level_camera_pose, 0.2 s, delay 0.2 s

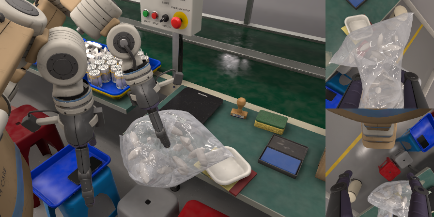R -145 415 361, 0 100 0, -16 0 99, 126, tips 0 -74 146, 0 74 147. L -1 441 465, 34 91 -24, 10 -28 -95, 0, tips 0 16 144, 0 0 144. Camera 1387, -1 61 79, 100 2 0
R464604340500600500484500599126t500500500i500500500 L500610366534591476510472405000t500500500i500500500

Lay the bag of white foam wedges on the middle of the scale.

L509594379537592488539473412000t500481491i500526482
